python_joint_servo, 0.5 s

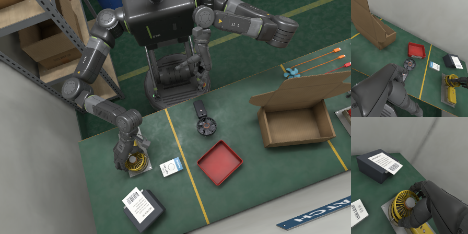R joints 92 37 -71 90 -137 100 -79, 646 -244 72, 15 11 -98, 59 -81 0, 80, tips 15 1 125, 22 95 126, 4 96 125, -13 90 121, -27 91 108. L joints 107 40 -59 141 77 -101 162, 404 58 216, 27 -73 -63, -68 -60 42, 72, tips 15 12 123, 15 -106 124, 6 -44 75, -10 -40 66, -21 -39 60. Torso joints 153. Base. Camera 832 8 998, -34 -4 -94, 19 98 -11
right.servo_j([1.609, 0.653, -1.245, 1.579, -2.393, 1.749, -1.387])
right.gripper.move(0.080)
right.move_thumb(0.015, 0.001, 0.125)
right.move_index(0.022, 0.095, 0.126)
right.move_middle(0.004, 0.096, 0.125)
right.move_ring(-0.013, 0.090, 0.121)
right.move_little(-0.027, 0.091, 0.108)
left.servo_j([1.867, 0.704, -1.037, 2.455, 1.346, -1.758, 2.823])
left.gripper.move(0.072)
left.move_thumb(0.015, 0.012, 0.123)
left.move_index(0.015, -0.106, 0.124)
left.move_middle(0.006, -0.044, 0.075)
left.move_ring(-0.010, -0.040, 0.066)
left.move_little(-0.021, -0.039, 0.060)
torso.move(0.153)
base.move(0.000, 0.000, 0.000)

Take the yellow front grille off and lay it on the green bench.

right.servo_j([1.623, 0.652, -1.239, 1.578, -2.383, 1.762, -1.395])
right.gripper.move(0.065)
right.move_thumb(0.018, 0.053, 0.115)
right.move_index(0.019, 0.064, 0.124)
right.move_middle(0.005, 0.079, 0.124)
right.move_ring(-0.012, 0.084, 0.121)
right.move_little(-0.027, 0.092, 0.108)
left.move_index(0.016, -0.106, 0.124)
